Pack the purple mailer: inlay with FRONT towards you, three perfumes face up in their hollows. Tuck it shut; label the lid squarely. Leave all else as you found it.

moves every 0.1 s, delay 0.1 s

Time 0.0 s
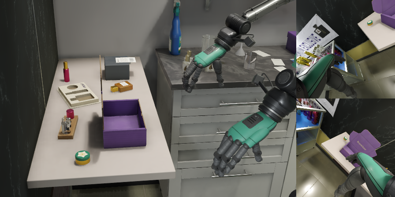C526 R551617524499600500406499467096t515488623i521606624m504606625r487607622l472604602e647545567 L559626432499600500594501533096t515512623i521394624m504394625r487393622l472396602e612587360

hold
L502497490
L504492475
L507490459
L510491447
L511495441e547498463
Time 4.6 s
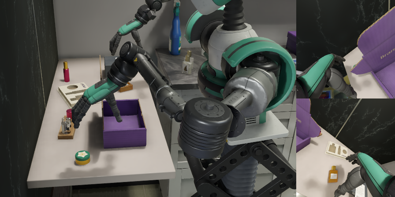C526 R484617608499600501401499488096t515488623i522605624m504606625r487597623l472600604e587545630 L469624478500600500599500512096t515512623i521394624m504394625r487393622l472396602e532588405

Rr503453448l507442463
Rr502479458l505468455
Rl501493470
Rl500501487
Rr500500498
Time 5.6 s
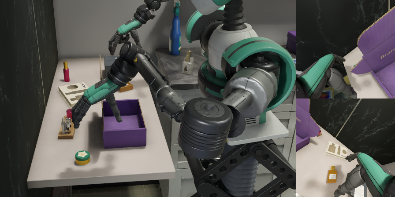C526 R482617610499600500401499485096t515488623i523606624m506606625r490539567l478539560e586546631 L469624478500600500599500512096t515512623i521394624m504394625r487393622l472396602e532588405

R487506515499492498500e488528520
R485509515499489498500e483530521
R483513514499486498500e478534521
R481517511499483497500e473538520
R479521506498479497500e465538516
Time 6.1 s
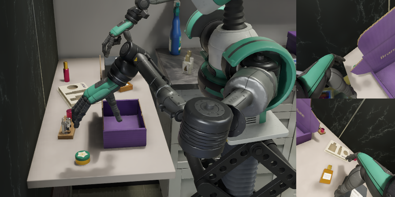C526 R475622618503600498406503466096t515488623i523606624m506606625r490540566l478539560e579561642 L469624478500600500599500512096t515512623i521394624m504394625r487393622l472396602e532587405

R477523500498476497500e460537512
R476524495499473498500e456536508
R476524488499470499500e453535504
R476522482498468500500e450529498
R475519478498467501500
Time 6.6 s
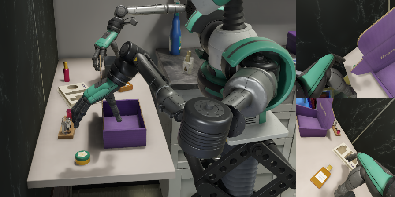C526 R462635615509600498433504426096t515488623i523606624m506606625r490540566l478539560e557581648 L469624478500600500599500512096t515512623i521394624m504394625r487393622l472396602e532587405

R476516475499467501500
R477510473499468502500e452513484
R479506473499469503500e455504481
R480501474499471504500e459501479
R483499476499474504500e465501479
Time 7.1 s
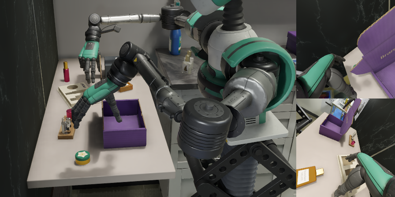C526 R450641602507600500486501401096t515488623i523606624m506606625r490540566l478539560e530590641 L469624478500600500599500512096t515512623i521394624m504394625r487393622l472396602e532588405

R486497479499477504500e470499480
R489496483499481503500e475496482
R491495486499486503500e482496486
R494496491500491502500e490497491
R498498495500495501500
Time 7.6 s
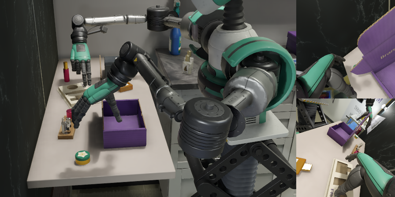C526 R443639593500600500522500402096t515488623i523606624m506606625r490540566l478539560e515589631 L469624478500600500599500512096t515512623i521394624m504394625r487393622l472396602e532587405

hold
hold
R499500500500499500500i500498501
R496502499500496500500t500506501i500491501m500494500
R493504497500492500500t500511501i500486501m500488500
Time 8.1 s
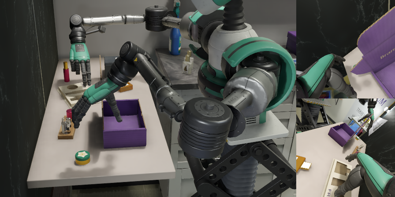C526 R442639592500600500526500403096t515488623i523604625m506606625r490540566l478539560e513589630 L469624478500600500599500512096t515512623i521394624m504394625r487393622l472396602e532587405

R491507495500488500500t500511501i501488500m500488500
R489509495500486500500t500512500i501490500m500488500
R491509496500489500500t500513500i500489500m500488500
R494507497500492501500t500512500i500488500m500488500
R497504498500495501500t500513500i500489500m500488500
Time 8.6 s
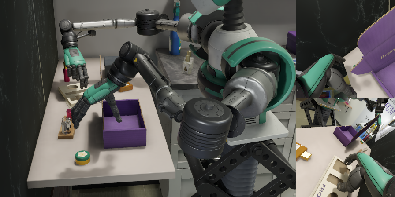C526 R437643590500600500545499410063t515507624i524584626m506586625r490540566l478539560e505591621 L469624478500600500599500512096t515512623i521394624m504394625r487393622l472396602e532587405

R498502499t500511500i500488500m500488500
Rt500510500i500494500m500489500
Rt500508500i500495500m500495500
Rt500502500m500496500
Rt500499500m500499500
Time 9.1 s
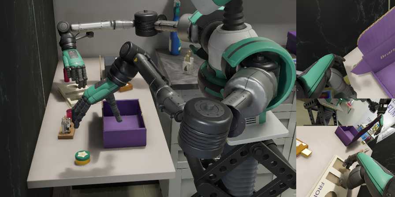C526 R436644589500600500547500412034t515522624i524571626m506572625r490540566l478539560e503591618 L469624478500600500599500512096t515512623i521394624m504394625r487393622l472396602e532587405

Rt500504499i500496499m500496499r500500499l501500499
Rt500502500i500500499m500499500
Rt500504499i500498499m500498499
Rt500500501i500502500m500501500
R500502500t500499500
R500513500501499499500
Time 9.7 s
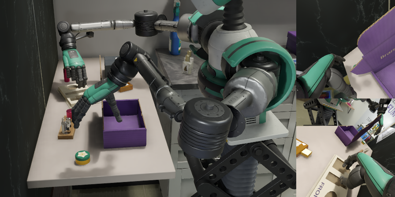C526 R436644589500600500547500412028t515525624i524568625m506568625r490540566l479539559e503591618 L469624478500600500599500512096t515512623i521394624m504394625r487393622l472396602e532587405

R499525499
R499529499
R500525500
R500514500
R500504500
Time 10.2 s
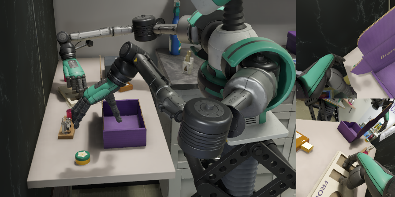C526 R436655589501600500548500412031t515523624i524570625m506569625r490540566l479539559e501596616 L469624478500600500599500512096t515512623i521394624m504394625r487393622l472396602e532588405

Rt500502500m500499500
Rt500507499i500498500m500497499r500500498l500500499
Rt500511498i499496500m500495499r500500497l500500497
R501501500t500511498r500500497
R501500500t500508498i499496499m500497499r500500497l501501497
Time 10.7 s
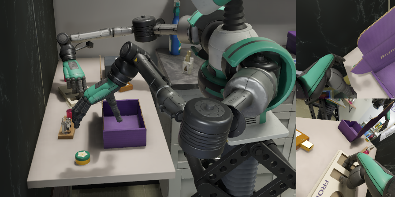C526 R436656589500600501548500412024t515528623i524569625m506567624r490540564l479539558e501596616 L470624478500600500599500512096t515512623i521394624m504394625r487393622l472396602e532588405

R500499501t501506499i500496499m500497500r500500497
Ri500496499l501501498
R500499500m500497499r500500497l500500498
Rt500506499i500497500m500496499l500500498
Rm500496499r500501497l500500498
